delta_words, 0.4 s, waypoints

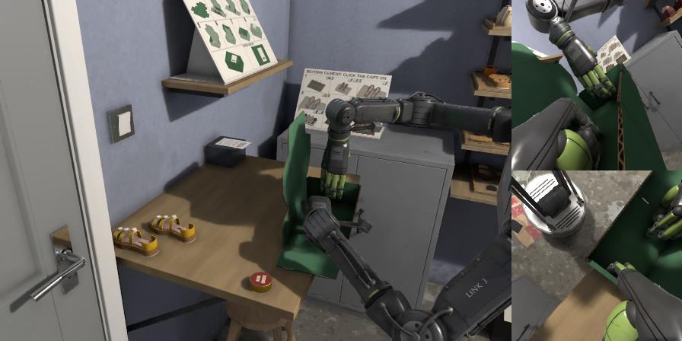R 279 516 1148, 25 69 68, -22 72 -65, 96, tips 15 -37 106, 20 132 105, 3 134 106, -13 132 104, -31 125 83. L 186 586 961, 5 85 53, -7 53 -84, 0, tips 21 -44 80, 16 -55 126, 6 -43 75, -10 -40 66, -22 -38 60. Base. Camera 1515, 1 41 91, 100 -1 0

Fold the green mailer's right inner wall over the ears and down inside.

R right 2 down 6 away 2 tipaway 1 tipright 1t500500500i502484510m502479508r501495504l500500500 L left 2 down 24 near 4 tipnear 3t501500500i509533484m500500500r500501501l501499501 B501500500
